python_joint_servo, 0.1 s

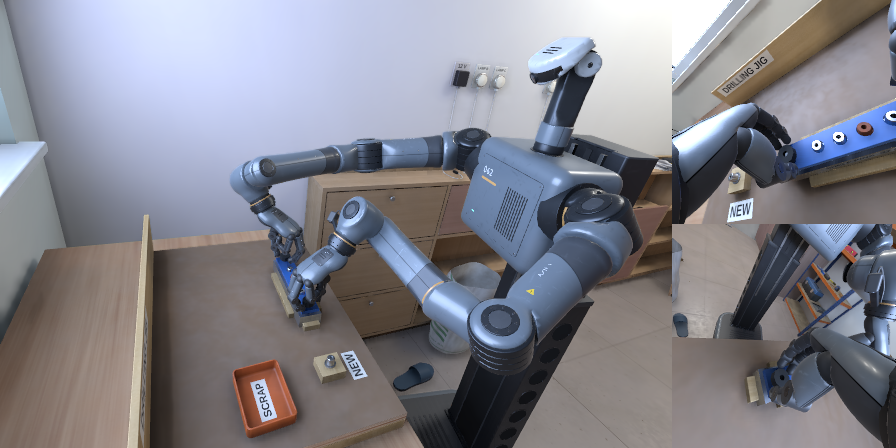R joints 71 35 -58 56 109 -106 -111, 598 -151 101, 0 1 -100, -84 54 0, 30, tips 18 24 124, 26 71 125, 6 69 123, -14 43 56. L joints 54 35 -66 109 27 -100 98, 565 35 100, -1 0 -100, -91 -40 1, 31, tips 16 -23 124, 26 -70 124, 6 -71 124, -14 -43 56. Torso joints 692. Base. Camera 711 677 637, -25 -85 -46, -97 22 12
right.servo_j([1.233, 0.615, -1.009, 0.976, 1.907, -1.846, -1.940])
right.gripper.move(0.030)
right.move_thumb(0.018, 0.024, 0.124)
right.move_index(0.026, 0.071, 0.125)
right.move_middle(0.006, 0.069, 0.123)
right.move_ring(-0.014, 0.043, 0.056)
left.servo_j([0.943, 0.610, -1.144, 1.903, 0.469, -1.749, 1.717])
left.gripper.move(0.031)
left.move_thumb(0.016, -0.023, 0.124)
left.move_index(0.026, -0.070, 0.124)
left.move_middle(0.006, -0.071, 0.124)
left.move_ring(-0.014, -0.043, 0.056)
torso.move(0.692)
base.move(0.000, 0.000, 0.000)

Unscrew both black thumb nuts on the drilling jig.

right.servo_j([1.140, 0.792, -0.974, 1.215, 1.977, -1.570, -1.525])
right.gripper.move(0.032)
right.move_thumb(0.018, 0.022, 0.124)
right.move_index(0.025, 0.071, 0.125)
right.move_middle(0.006, 0.071, 0.124)
right.move_ring(-0.014, 0.041, 0.062)
left.servo_j([0.916, 0.776, -1.141, 2.009, 0.520, -1.418, 1.358])
left.gripper.move(0.032)
left.move_thumb(0.016, -0.022, 0.124)
left.move_index(0.026, -0.071, 0.124)
left.move_middle(0.006, -0.072, 0.124)
left.move_ring(-0.014, -0.042, 0.060)
